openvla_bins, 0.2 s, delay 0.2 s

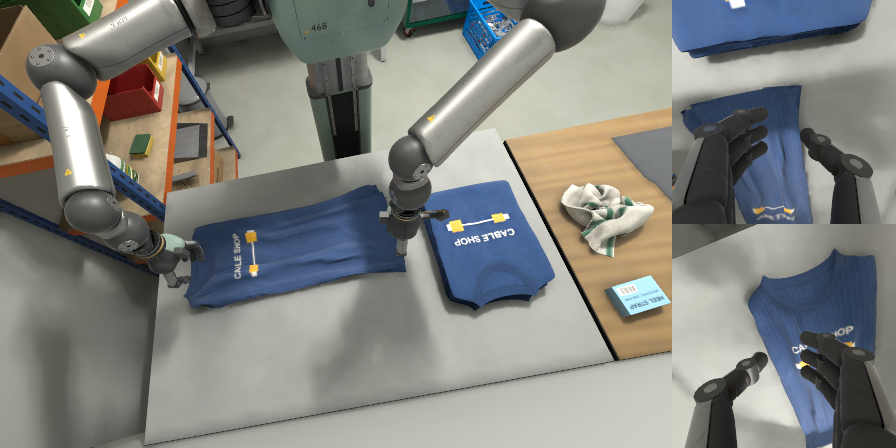R -383 115 802, 10 43 90, 5 -90 43, 37, tips 0 -28 145, 23 27 147, 0 27 146, -23 26 146. L 161 35 782, 10 42 90, -6 91 -42, 37, tips 0 28 145, 23 -27 147, 0 -27 147, -23 -26 146. Base. Camera 1709, -10 -42 -90

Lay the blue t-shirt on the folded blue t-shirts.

129 119 129 128 128 130 75 128 128 128 128 128 128 128 128 128 128 128 128 127 122 127 128 130 131 76 128 128 128 128 128 128 128 128 128 128 128 128 128 128 128
